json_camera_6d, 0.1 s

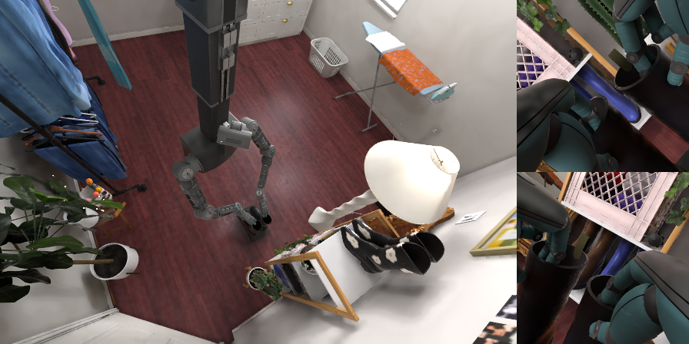R -43 414 1810, 25 49 84, 76 44 -48, 2, tips 16 40 123, 23 58 126, 5 56 124, -10 43 56. L 50 368 1850, 11 67 73, -28 -69 67, 6, tips 15 -33 124, 23 -58 125, 6 -51 127, -11 -43 56. Base. Camera 2167, 17 -42 -89
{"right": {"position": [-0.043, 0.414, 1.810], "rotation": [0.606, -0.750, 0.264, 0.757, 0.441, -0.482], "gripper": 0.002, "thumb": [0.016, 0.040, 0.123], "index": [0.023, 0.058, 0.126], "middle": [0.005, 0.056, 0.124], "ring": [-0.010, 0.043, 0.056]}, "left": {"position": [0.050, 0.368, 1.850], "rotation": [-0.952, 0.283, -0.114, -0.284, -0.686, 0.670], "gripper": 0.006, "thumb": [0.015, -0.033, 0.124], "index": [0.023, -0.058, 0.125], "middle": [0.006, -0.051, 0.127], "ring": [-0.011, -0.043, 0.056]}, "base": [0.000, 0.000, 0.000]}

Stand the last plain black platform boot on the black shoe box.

{"right": {"position": [-0.036, 0.428, 1.809], "rotation": [0.606, -0.749, 0.267, 0.756, 0.439, -0.486], "gripper": 0.000, "thumb": [0.018, 0.068, 0.108], "index": [0.022, 0.049, 0.122], "middle": [0.005, 0.041, 0.116], "ring": [-0.010, 0.042, 0.056]}, "left": {"position": [0.057, 0.382, 1.851], "rotation": [-0.951, 0.290, -0.104, -0.281, -0.676, 0.681], "gripper": 0.000, "thumb": [0.017, -0.068, 0.108], "index": [0.022, -0.052, 0.123], "middle": [0.004, -0.031, 0.114], "ring": [-0.011, -0.043, 0.056]}, "base": [0.000, 0.000, 0.000]}
